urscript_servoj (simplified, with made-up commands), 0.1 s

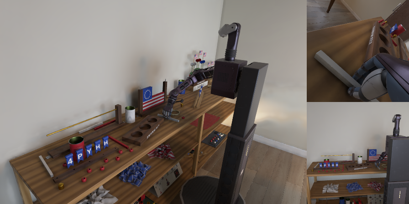R joints 69 18 -111 79 106 -31 -51, 430 64 13, 0 0 -100, -13 99 0, 10, tips 12 27 105, 18 50 106, 3 50 106, -10 49 102, -23 50 92. Torso joints 771. Base. Camera -348 1244 701, 58 -73 -37, -77 -63 3
servoj([1.2107, 0.3104, -1.9322, 1.3840, 1.8452, -0.5430, -0.8957])
rq_move(222)
set_thumb([0.012, 0.027, 0.105])
set_index([0.018, 0.050, 0.106])
set_middle([0.003, 0.050, 0.106])
set_ring([-0.010, 0.049, 0.102])
set_little([-0.023, 0.050, 0.092])
set_torso([0.771])
set_base([0.000, 0.000, 0.0000])

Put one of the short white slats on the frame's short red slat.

rq_move(255)
set_thumb([0.015, 0.052, 0.094])
set_index([0.017, 0.036, 0.100])
set_middle([0.003, 0.044, 0.103])
set_ring([-0.010, 0.045, 0.102])
set_little([-0.023, 0.046, 0.091])
set_base([0.000, 0.000, 0.0001])
